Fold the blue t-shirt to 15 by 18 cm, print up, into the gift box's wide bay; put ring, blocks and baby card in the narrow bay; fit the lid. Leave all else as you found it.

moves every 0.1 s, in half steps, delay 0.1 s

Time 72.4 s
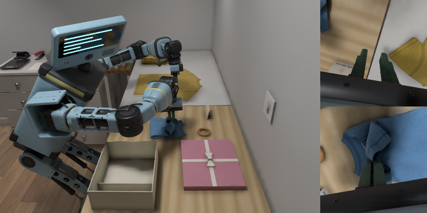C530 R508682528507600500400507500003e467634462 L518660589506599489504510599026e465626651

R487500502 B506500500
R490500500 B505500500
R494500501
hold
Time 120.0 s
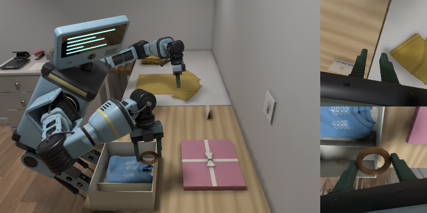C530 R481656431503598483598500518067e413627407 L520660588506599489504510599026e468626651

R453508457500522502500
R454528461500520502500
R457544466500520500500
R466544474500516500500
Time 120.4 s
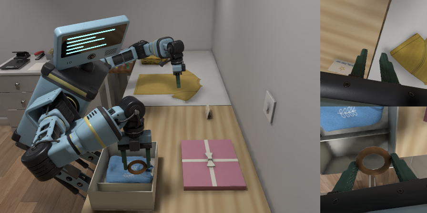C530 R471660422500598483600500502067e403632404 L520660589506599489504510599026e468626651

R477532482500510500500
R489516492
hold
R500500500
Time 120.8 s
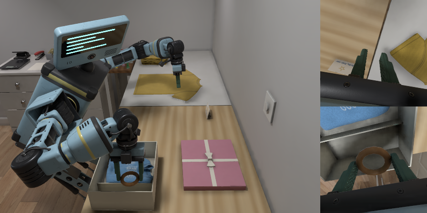C530 R467666419499598483600500495067e399634404 L520660589506599489504510599026e468626651

hold
R500502500
R498512500500502500500
R496522499
R494536501500502500500
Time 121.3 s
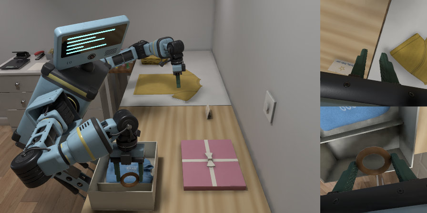C530 R467668419499598483600500494067e398635403 L520660589506599489504510599026e468626651

R494544501
R494548499
R496548499
R498548502
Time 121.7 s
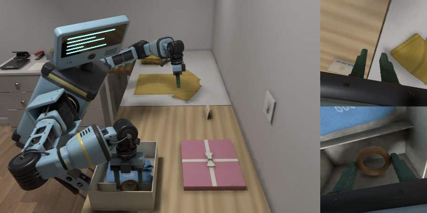C530 R465679419499598483600500494067e395637403 L520660588506599489504510599026e468626651

R500546500
R500536500
R500526500
R500512500
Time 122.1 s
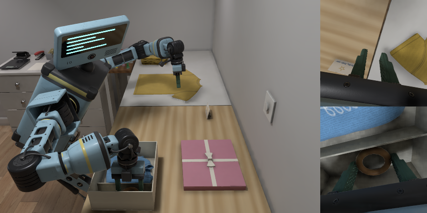C530 R466687419499598482600500494067e394638403 L520660588506599489504510599026e468626651

hold
R500500500
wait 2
R500502500
R500504500
R500506500
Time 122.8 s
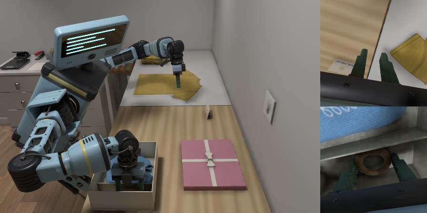C530 R466688419499598483600500494067e394638403 L520660588506599489504510599026e468626651

R500508500
R500508502
R500508502
R500508500
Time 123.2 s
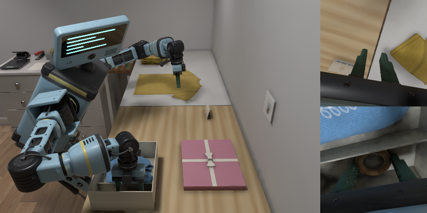C530 R465689419499598483600500494067e394638403 L520660588506599489504510599026e468626651

R500508500
R500508500
R500508500
R500500500
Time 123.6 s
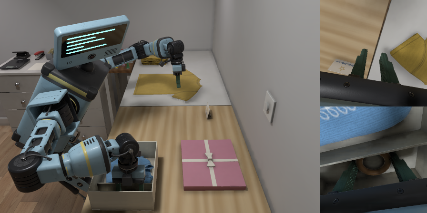C530 R466690419499598482600500494067e394638403 L520660589506599489504510599026e468626651

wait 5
R500500500500500500514
R500500500500502500511
hold
hold
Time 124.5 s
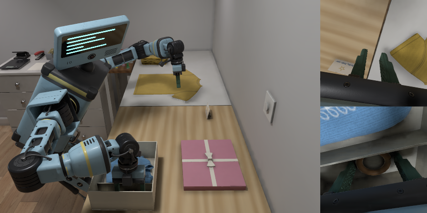C530 R465691419499598483600500493078e394638403 L520660588506599489504510599026e468626651

hold
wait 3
R500480500
R500458500
R502436502500498498500
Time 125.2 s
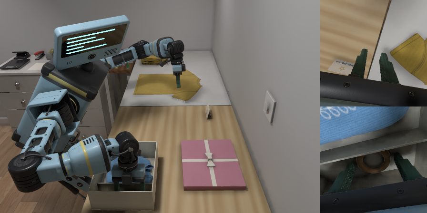C530 R466686419499598482600500493078e394638403 L520660588506599489504510599026e468626651

R501420506502496498500
R502410511502490500500
R505410515504484501500
R510426524504476501500
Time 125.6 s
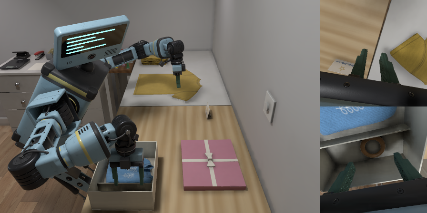C530 R466668421501599485600499501078e397635403 L520660589506599489504510599026e468626651

R510450532506472501500
R511472539506470501500
R511488541504470501500
R512494547504468503500
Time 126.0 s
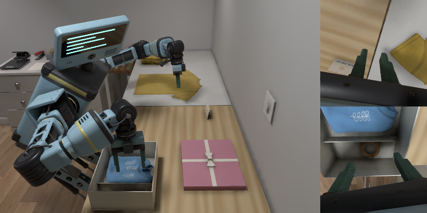C530 R468660429503599488597499522078e402633404 L520660588506599489504510599026e468626651

R511496551504468503500
R512496557504468503500e527486507
R514496559504468503500e529482507
R513496563506468501500
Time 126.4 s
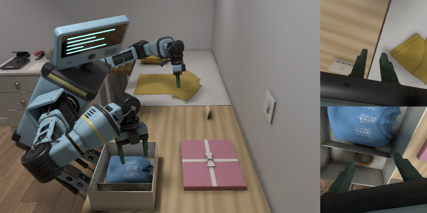C530 R471659441504600492589500545078e409630406 L520660588506599489504510599026e468626651

R513498565506468501500
R510498567504468503500
R510498569504468503500
R510500569504468503500
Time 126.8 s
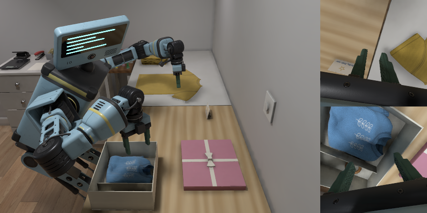C530 R473659456504600496575500566078e417628409 L520660588506599490504510599026e468626651

R510500569504470503500
R510500567502470500500
R508504568502470500500e544486524
R506518570504470503500e542488524
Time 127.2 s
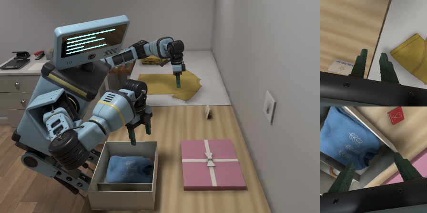C530 R475659471503600498558500581078e428625414 L520660588506599490504510599026e468626651

R503532572504470503500
R503548572502472502500
R503554572502472502500
R502544559502478502500
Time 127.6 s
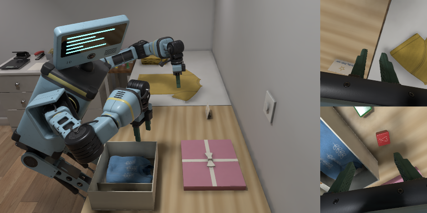C530 R476668486501600500539500592078e438626420 L520660588506599490504510599026e467625651

R501530541502486502500
R500526522504492503500
R503524509
hold
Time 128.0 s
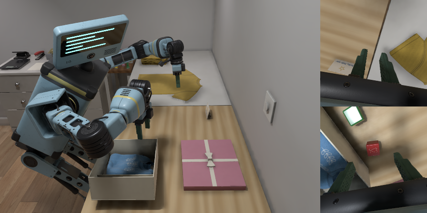C530 R476669492500600497533502594079e444626425 L520660589506599489504510599026e467625651

R502522498
hold
hold
R502510500511500498500
R502500502513500498500
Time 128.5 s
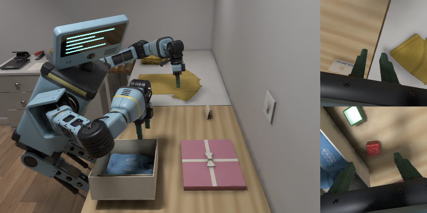C530 R476669492500600498533502594079e443626424 L520660589506599489504510599026e467625651

R503490507513506498500
R502484511508512499500
R501486508
hold
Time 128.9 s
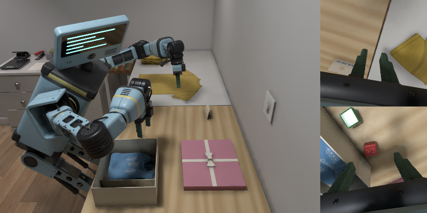C530 R476667494500600502538498593078e443625424 L520660589506599489504510599026e467625651

hold
hold
hold
R500498500500494500496
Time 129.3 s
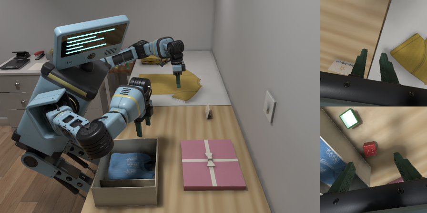C530 R476667494500600503538497593078e443625424 L520660589506599489504510599026e467625651

R500496500500486500500
R500496500498478500496e500490502
R500496500498474500496
R500494500498472500496
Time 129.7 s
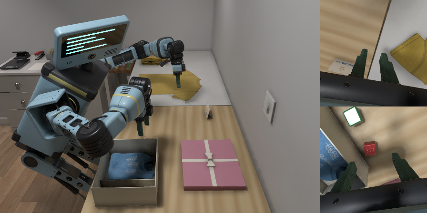C530 R476666494500600502524498597070e443624424 L520660589506599490504510599026e468626651

R500494498500470500496
R500498498500470500496
R498498500498470500496
R498496500498470500496
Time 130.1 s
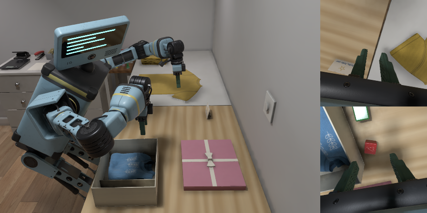C530 R476665493500600501501499600062e443625425 L520660588506599489504510599026e468626651

R500498500498472500496
R500500498500472500496
R500500500500470500496
R498498500498470500496
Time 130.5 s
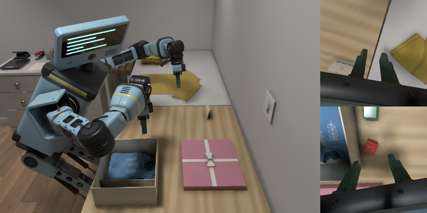C530 R476665493500600501479499598054e444626425 L520660588506599489504510599026e468626651

R500500500498472500496
R500500500500472500500
R500500498500470500500
R498500498500470500500e496496497
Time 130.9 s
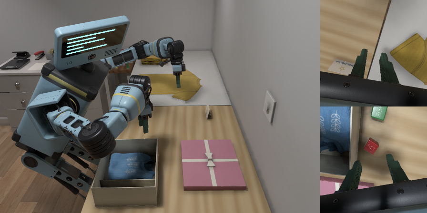C530 R475664493500600500458500591050e444627425 L520660588506599489504510599026e468626651

R498502500500468500500
R500504498500466500500
R500508498500464500500
R500508498500462500500
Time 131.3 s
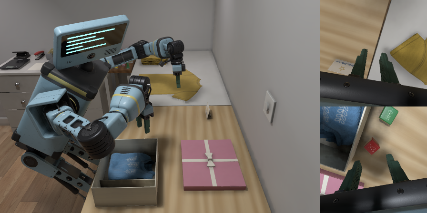C530 R475665493500600501436500577050e444627424 L520660588506599489504510599026e467625651

R498510498500462500500
R499512496500464500500
R501514496500466500500
R500516498500470500500
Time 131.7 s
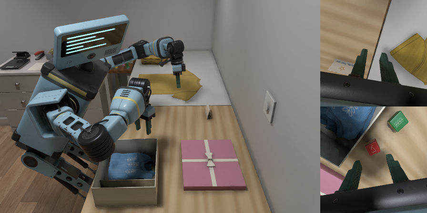C530 R475668492500600501418500557050e443629424 L520660588506599489504510599026e467625651

R500518498500476500500
R500520498500482500500
R500524498500488500500
R498532500
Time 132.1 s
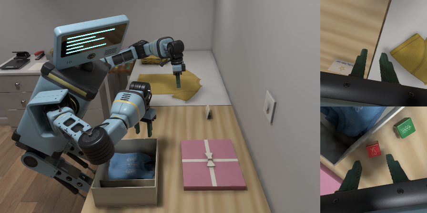C530 R475672492500600501410500544050e443632423 L520660588506599489504510599026e467625651

R500540500e497514495
R500538500e498512498
R500528500e497508495
R500514502
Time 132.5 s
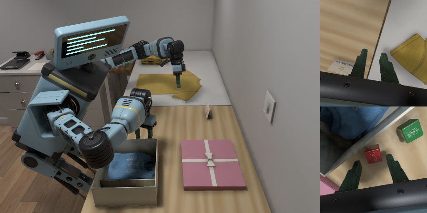C530 R475680492500600501410500544050e443635423 L520660589506599490504510599026e468626651

hold
hold
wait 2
R500502498
R500506498
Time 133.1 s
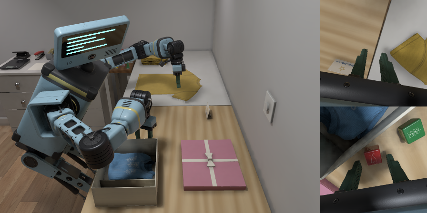C530 R475680492500600501410500544050e443635423 L520660588506599489504510599026e468626651

R500510500
R500512500
R500512500
R500510498
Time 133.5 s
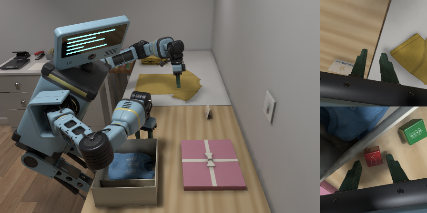C530 R475683492500600501410500544050e443636422 L520660588506599489504510599026e468626651

R500510498
R500512500498500500500
R500512500
R500512498
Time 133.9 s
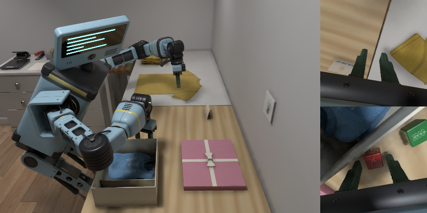C530 R475685492500600500410500544050e443637422 L520660588506599489504510599026e468626651

R498512498
R498510500
R500508500
R500508500
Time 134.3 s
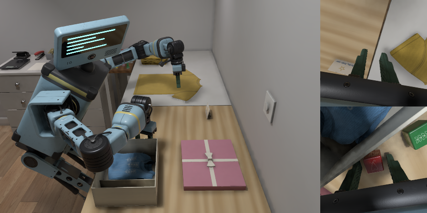C530 R475687491500600500410500544050e442638422 L520660588506599489504510599026e468626651

hold
hold
hold
R500500500500502500496
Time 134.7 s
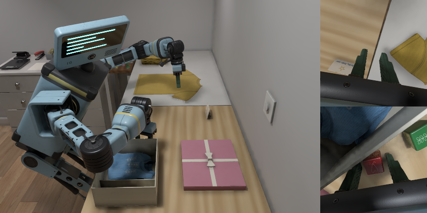C530 R475688491500600500410500544050e442639422 L520660588506599489504510599026e468626651

hold
R500500500500500500496
hold
R500500500500500500496
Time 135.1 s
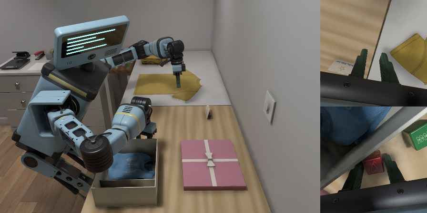C530 R475688491500600500410500544042e442639422 L520660588506599489504510599026e468626651

hold
R500500500500500500496
hold
R500500500500500500496
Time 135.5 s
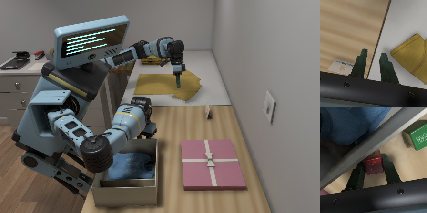C530 R475688491500600500410500544035e442639422 L520660588506599489504510599026e468626651

hold
R500500500500500500496
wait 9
R500482502
R500462502
